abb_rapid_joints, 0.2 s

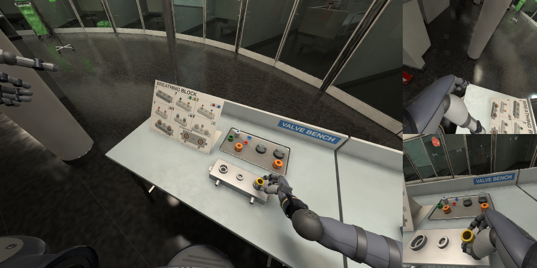R joints 22 68 -73 130 -20 -55 148, 427 -202 82, 41 57 -71, 81 -59 0, 16, tips 15 25 124, 15 66 125, 6 45 63, -10 43 56, -22 42 51. L joints 36 112 4 128 95 -92 149, 393 409 509, 71 -27 -65, 6 -90 43, 96, tips 15 12 123, 21 -106 124, 4 -106 125, -13 -107 122, -28 -104 102. Torso joints 770. Base. Camera 129 10 661, 68 8 -73, 12 -99 0
T_ROB_R: MoveAbsJ [22.2,67.6,-72.5,130.4,-19.6,-55.3,147.6], vmax, fine, tool0;
T_ROB_R: g_MoveTo 15.6;
T_ROB_R: Set_thumb [14.8,24.6,124.2];
T_ROB_R: Set_index [14.9,65.6,125.1];
T_ROB_R: Set_middle [6.4,44.9,62.6];
T_ROB_R: Set_ring [-10.4,43.3,55.5];
T_ROB_R: Set_little [-22.0,41.9,51.0];
T_ROB_L: MoveAbsJ [35.7,112.5,3.5,128.0,95.5,-91.9,148.8], vmax, fine, tool0;
T_ROB_L: g_MoveTo 96.0;
T_ROB_L: Set_thumb [15.0,12.0,123.1];
T_ROB_L: Set_index [21.1,-105.7,124.2];
T_ROB_L: Set_middle [4.0,-106.2,125.3];
T_ROB_L: Set_ring [-12.6,-106.9,121.5];
T_ROB_L: Set_little [-28.2,-104.4,102.2];
Set_torso [769.7];
Set_base [0.0,0.0,0.0];

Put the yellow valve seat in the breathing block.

T_ROB_R: MoveAbsJ [21.8,67.3,-72.6,129.5,-20.2,-54.8,148.0], vmax, fine, tool0;
T_ROB_R: g_MoveTo 0.5;
T_ROB_R: Set_thumb [15.9,39.5,120.9];
T_ROB_R: Set_index [17.0,51.7,121.1];
T_ROB_R: Set_middle [6.3,44.4,63.3];
T_ROB_R: Set_ring [-10.7,43.7,55.3];
T_ROB_R: Set_little [-21.5,41.8,51.0];
Set_base [-0.2,0.0,0.0];
